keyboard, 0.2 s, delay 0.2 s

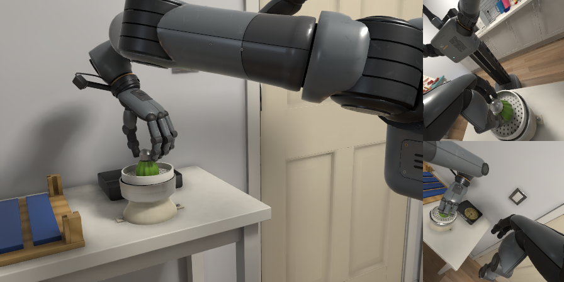R 109 31 830, 1 100 0, -57 1 82, 75, tips 16 1 124, 28 92 125, 6 92 124, -13 40 66. L -146 205 815, 0 100 0, -85 0 53, 38, tips 17 -20 123, 26 -76 125, 6 -73 124, -15 -73 121. Base. Camera 344, -1 22 97, 100 4 0

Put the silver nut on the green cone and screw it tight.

L> a1 f1 q24 x1
